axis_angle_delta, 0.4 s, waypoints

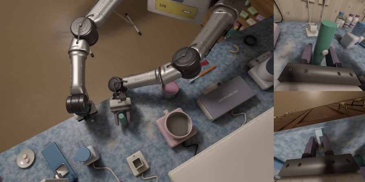R 703 -221 13, 0 1 -100, -76 66 0, 23. L 684 -47 61, 86 48 -17, 49 -87 0, 42. Base. Camera 817 89 851, -35 -15 -92, -36 93 -2

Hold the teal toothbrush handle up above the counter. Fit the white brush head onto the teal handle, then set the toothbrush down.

right position: 0.0 0.0 0.0; rotation: -0.69 -0.73 -0.02 0.1; gripper: 0.7
left position: 0.0 0.0 0.0; rotation: -0.86 0.06 0.50 0.1; gripper: 0.0
base: 0.0 0.0 0.0
